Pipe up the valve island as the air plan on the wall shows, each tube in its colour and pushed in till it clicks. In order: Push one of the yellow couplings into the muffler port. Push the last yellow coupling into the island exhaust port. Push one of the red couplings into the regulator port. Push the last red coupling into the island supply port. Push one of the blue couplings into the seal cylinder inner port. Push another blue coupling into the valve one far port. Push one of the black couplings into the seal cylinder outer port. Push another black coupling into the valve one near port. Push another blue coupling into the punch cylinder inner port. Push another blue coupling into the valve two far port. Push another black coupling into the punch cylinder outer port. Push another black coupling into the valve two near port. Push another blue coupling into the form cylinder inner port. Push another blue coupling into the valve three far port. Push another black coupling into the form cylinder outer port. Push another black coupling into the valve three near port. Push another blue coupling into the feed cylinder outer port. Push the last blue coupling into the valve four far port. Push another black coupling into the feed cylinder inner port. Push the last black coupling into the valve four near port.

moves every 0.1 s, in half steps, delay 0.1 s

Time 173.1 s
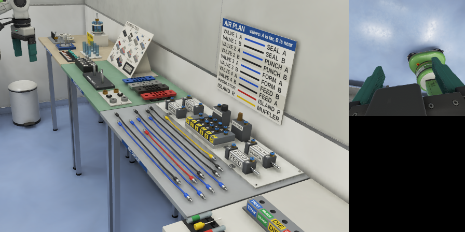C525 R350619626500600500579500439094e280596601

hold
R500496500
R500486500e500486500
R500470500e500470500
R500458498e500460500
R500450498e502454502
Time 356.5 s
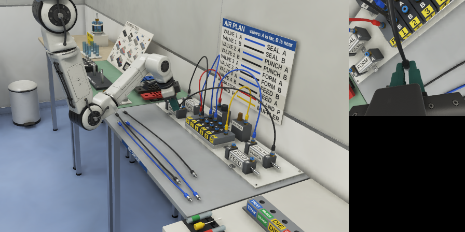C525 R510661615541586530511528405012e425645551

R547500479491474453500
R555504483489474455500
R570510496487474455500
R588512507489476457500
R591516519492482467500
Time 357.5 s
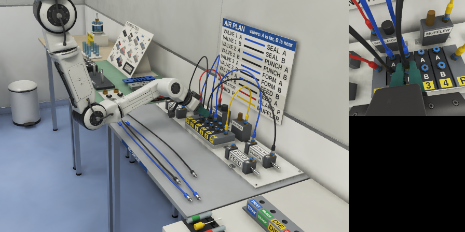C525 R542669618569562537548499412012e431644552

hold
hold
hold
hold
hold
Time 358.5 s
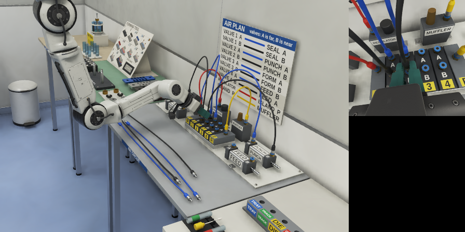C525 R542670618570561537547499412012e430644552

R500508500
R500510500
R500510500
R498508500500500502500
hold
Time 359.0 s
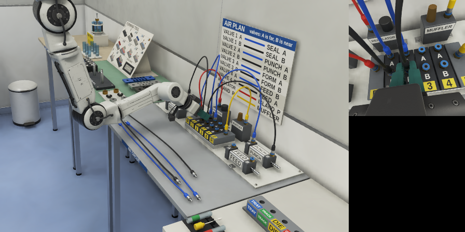C525 R542672618570561537547499412012e430644552

hold
R498512500
R496518498
R496524498498500504500
R496528498
R494530498496500508500
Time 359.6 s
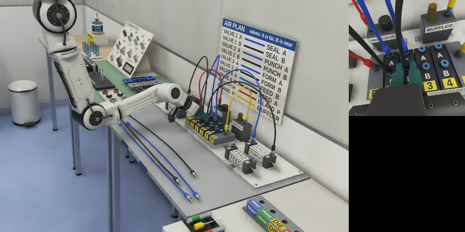C525 R542673618570561537547499412012e430644552

R494534498
R494538498
R492542498495500510500
R492544496
R492546496
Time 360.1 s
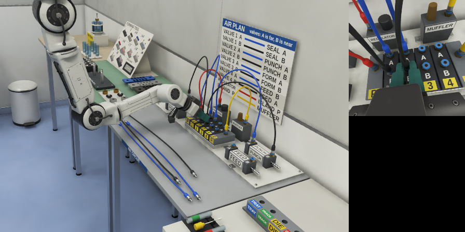C525 R542673618571560538548499412012e430644552

hold
hold
R494526498496500508500
R496514498498500506500
R498506500498500504500
R500498500
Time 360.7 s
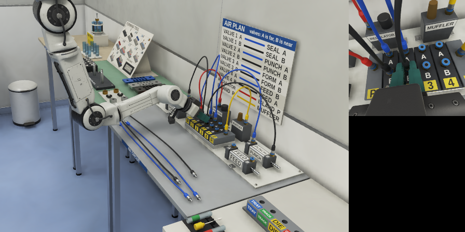C525 R542674618570560538548500412012e429644552

R500496500500500502500
hold
R500494500
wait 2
R500496500500500498510
R500498500500500498508
hold
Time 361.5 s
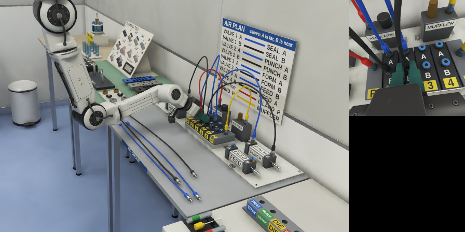C525 R542674618570561537548500412012e430644552

hold
hold
hold
hold
hold
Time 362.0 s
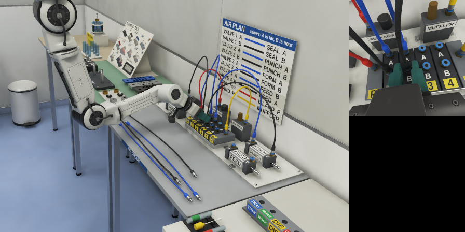C525 R542674618570561537548499412020e430644552

hold
R481486491500502502500
R459470480502504504500
R434456470503508512500
R416452467505514520500
R405456476508520531500
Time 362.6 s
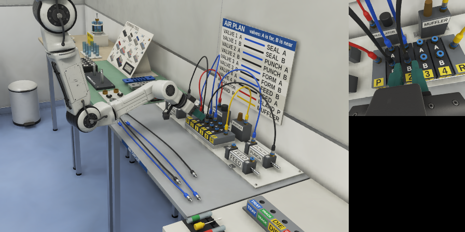C525 R531667613568565536544504410020e421646548

R403468486512526541500
R408480498513530545500
R411488507513530545500
R415494511511530545500
R419498513511530545500
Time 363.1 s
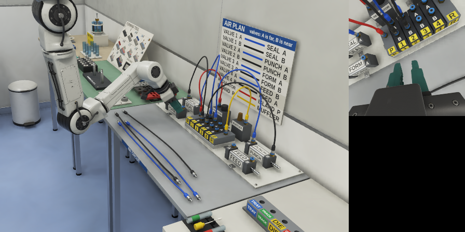C525 R507661611549582529515525404020e418646548

R421504515513530545500
R421508515513530547500
R421512515513530547500
R423516515513530545500
R423520513511528545500
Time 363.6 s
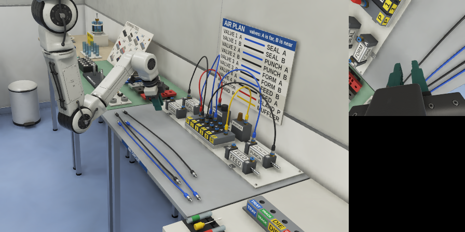C525 R486662615521593530476535409020e417647548

R425522514511528545500
R427524514513530545500
R427526514513530545500
R431528512513530543500
R433530512513528543500
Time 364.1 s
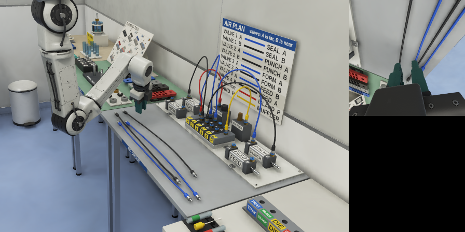C525 R466669619492592539440527424020e411647543

R437532514513528545500
R443532515513528543500e463498486
R455528515512526539500
R467524514510522533500
R479518511507516524500
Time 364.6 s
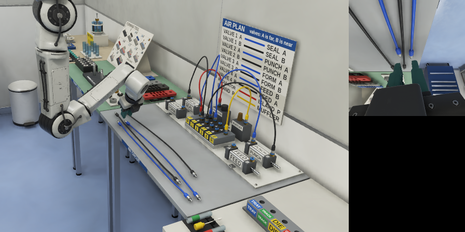C525 R452677623471579554417507445020e403647539

R490512507505512516500
R496506504504506508500
R500502502
hold
hold
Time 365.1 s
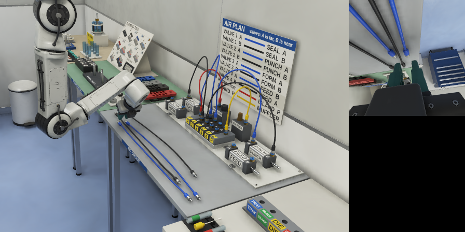C525 R450679624467574558413500451020e402647539

hold
R496504506
R491510515
R485518523
R482522527500502500500
R482526525
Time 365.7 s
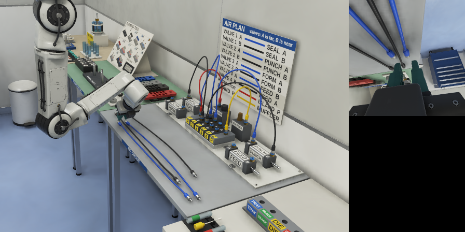C525 R448682628467574558413500451020e402647539

R487528521
R491526515
R496522508
R498518504
R498514502
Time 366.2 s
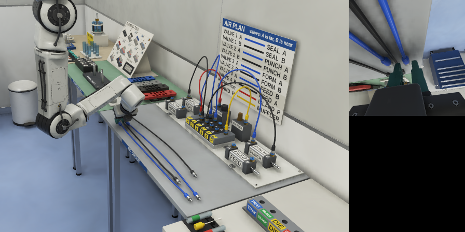C525 R445689632467574558413500452020e402647539

hold
hold
R498506500498500500480
hold
hold
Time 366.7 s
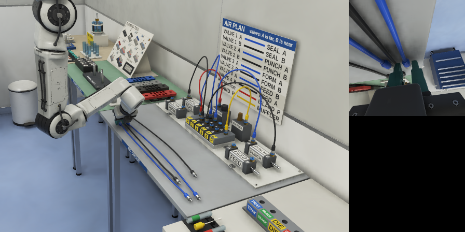C525 R445690632468574559412501452020e402647539

R498506500500500502500
hold
R496506498
hold
hold
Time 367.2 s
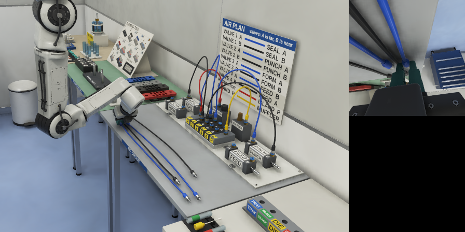C525 R445690633468574560412501452012e402647539

hold
hold
R498482498496496496500
R500458500497492490500
R512438505495486476500
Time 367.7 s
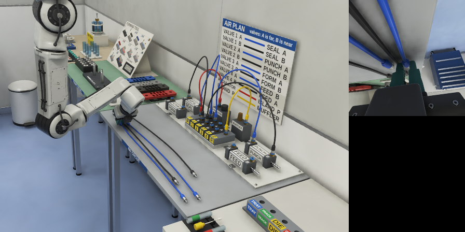C525 R445687632469575558413502450012e402647539

R520436505494482464500
R526440508493478457500
R529448510493476455500
R533456512491474453500
R537462512491474453500
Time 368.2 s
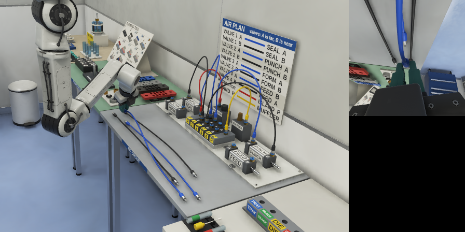C525 R451672634488586549429527435012e408647543

R541466511489476453500
R543470511489476453500
R547474513487476455500
R549478513487474455500
R553482513485474455500
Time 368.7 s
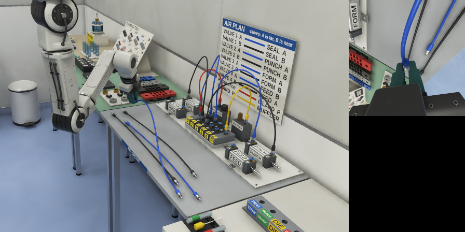C525 R463664637515591540462542418012e415646550

R555484513485474455500
R557488515485472457500
R559492516482472459500
R563496516482472459500
R567500516482472459500
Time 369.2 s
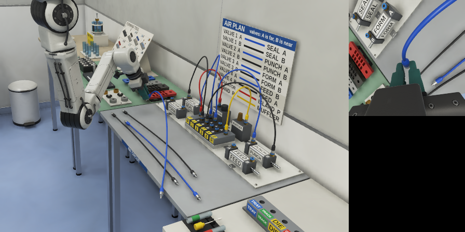C525 R478661641541585534501536407012e420645554

R571502518480470459500
R577504523480470461500
R587508527478470461500
R596512532480470463500
R592516536484476471500
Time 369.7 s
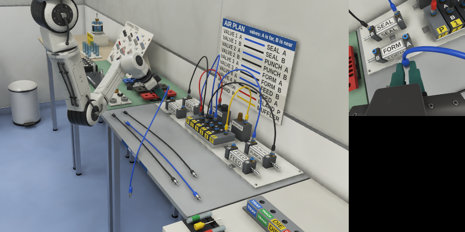C525 R497662647559574533533515407012e425644557

R582520535489484481500
R560524528495490490500e543484519
R539526518
R519516509500498500500
hold
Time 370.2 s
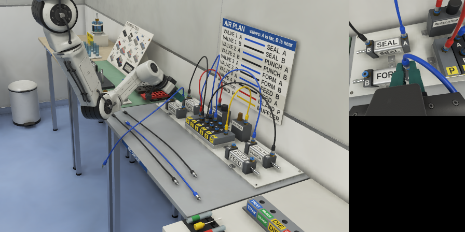C525 R516668655566567535547499412012e436640563

hold
hold
hold
hold
hold
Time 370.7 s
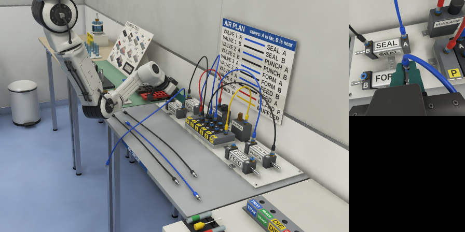C525 R516668655566567535548499412012e436640563

hold
hold
hold
hold
hold
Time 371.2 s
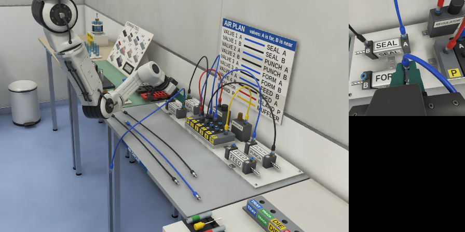C525 R516669655566567535548500412012e436640563

hold
hold
hold
R500504498
R500510498498500498500
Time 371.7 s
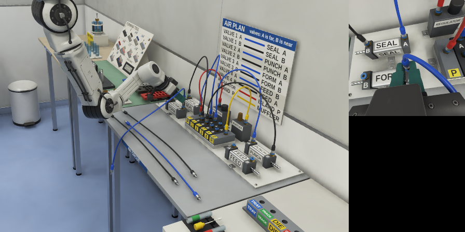C525 R516669655566567535548500412012e436640563

R500512498
R500510500
R500508500
R498508500
R498508500
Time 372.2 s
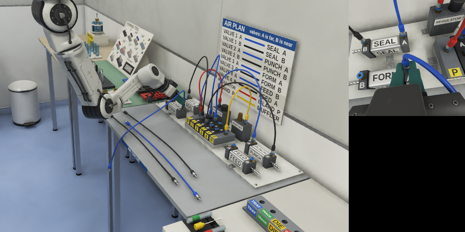C525 R516671655566566535547498412012e435640563

R498510500500500502500
hold
hold
hold
hold
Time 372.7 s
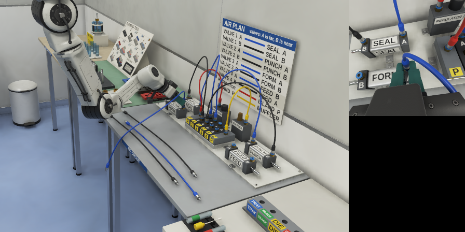C525 R516672655567566535547499412012e435640563

hold
R498514498498500500500
R496520498
R496524498
R496528498
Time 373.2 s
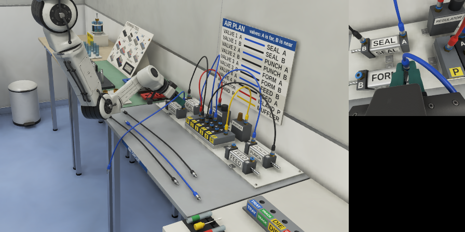C525 R516672655568565535547498412012e435641563

R494530498496500506500
R494534498496500508500
R494538496495500510500
R494542496
R494546496
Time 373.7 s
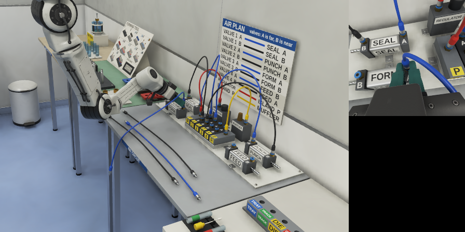C525 R516673655569564535547498412012e434641562

R494548496493500512500
hold
R494538496
R496528496496500508500
R498516496496500506500
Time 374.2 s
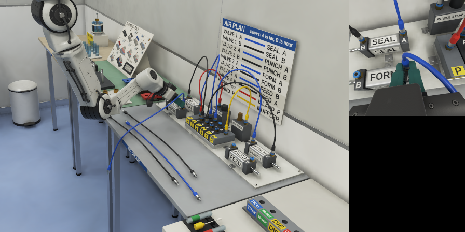C525 R516674655568564535547498412012e434641562

R500506498496500504500
R500500498498500502500
R500498500
R500496500
hold
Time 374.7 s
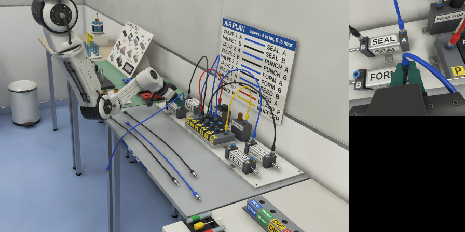C525 R516674655568565535547498412012e434641562

hold
hold
hold
R500498500500500500510
R500500500500500500508
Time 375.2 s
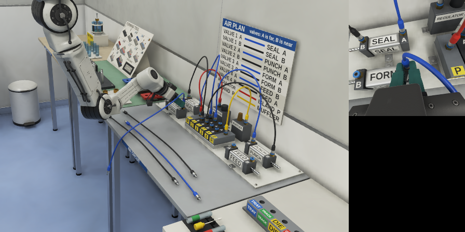C525 R516674655568565535547498412012e435641563

hold
R500500498
hold
hold
hold
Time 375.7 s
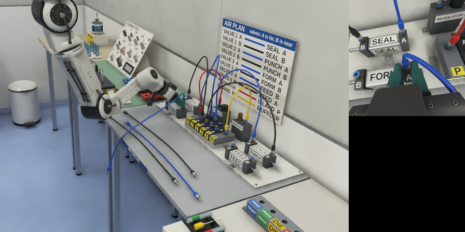C525 R516674655568565535547498412020e435641563

hold
hold
hold
R500500500
hold
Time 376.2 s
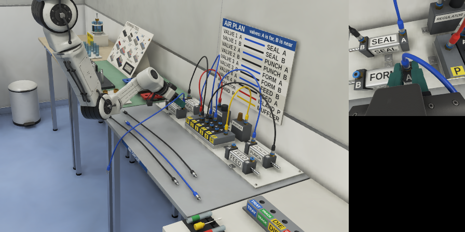C525 R516674655568565535547498412020e435641562

hold
hold
hold
hold
hold
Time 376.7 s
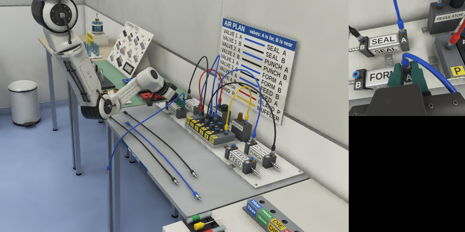C525 R516674655568565535547498412020e435641563

hold
hold
hold
hold
hold
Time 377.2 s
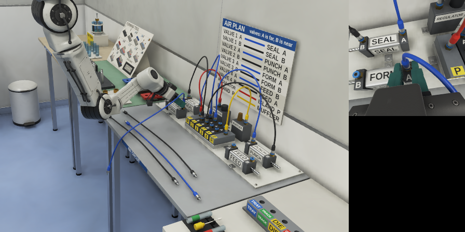C525 R516674655568565535547498412020e435641563

hold
hold
hold
hold
hold
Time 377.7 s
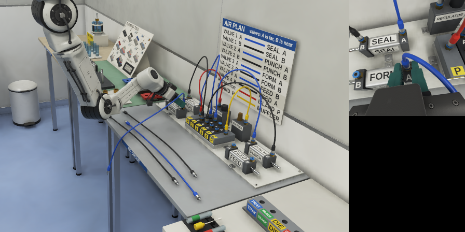C525 R516674655568565535547498412020e435641563

hold
hold
hold
R483486491500500500506
R461472482
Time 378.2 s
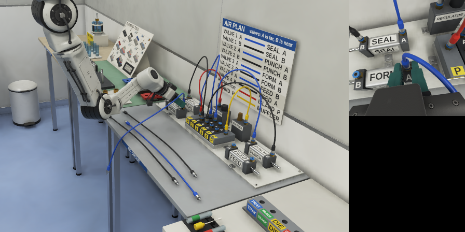C525 R516674655568565535547498412020e434641562

R438458472
R420450465
R402450458500498500500
R395456450498496498500
R393464441498496498500
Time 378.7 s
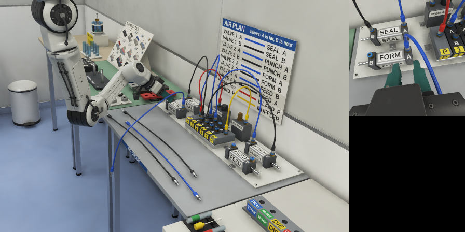C525 R496662646567565536548498413026e418646552

R394472437498496500500
R396482432498494502500
R398488426498494502500
R401492420498494502500e395484420
R403496416496492504500
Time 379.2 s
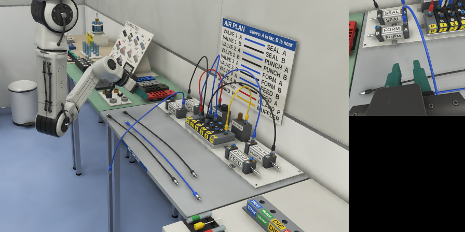C525 R468656628565566538553497415026e393645533

R407502412496492506500
R409506408494492506500
R413514407493494510500
R420522403491494511500
R424534401491492513500
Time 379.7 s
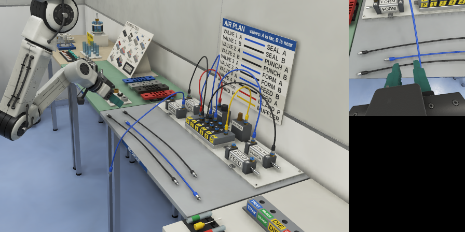C525 R444658604557572539559497419026e370632507

R430548406489492515500
R443574420489494517500
R458598439489494517500
R474614460491496513500
R487620479495498510500
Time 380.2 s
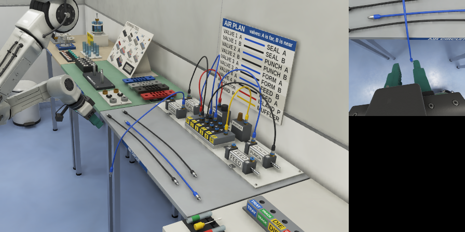C525 R429677583544582536565499424026e363618490

R494610492498500506500
R498592496498500504500
R500570498
R500550500
R498526500
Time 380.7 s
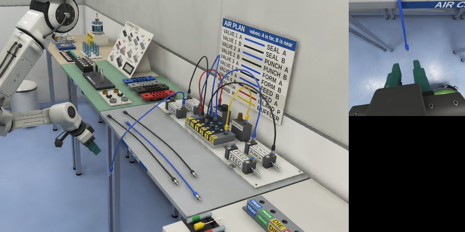C525 R428702581540585534565500424026e365622495

R500508500
hold
hold
hold
hold
R506516506502500498500
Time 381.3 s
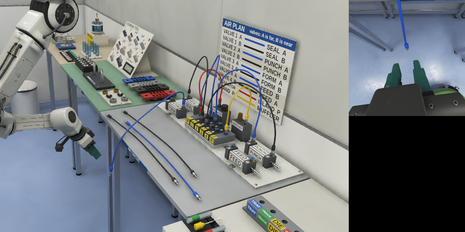C525 R428704581540585534565500424026e365623495

R511534511504502494500
R517550515506504492500
R519556515506506492500
R517548515506504494500e500520538
R511536511504502496500e502514528
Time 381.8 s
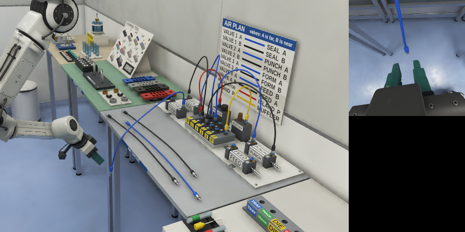C525 R432715585546581536562500422026e364627505

R506518504e501508516
R502506502e500502506
R500500500
hold
hold
R502508502
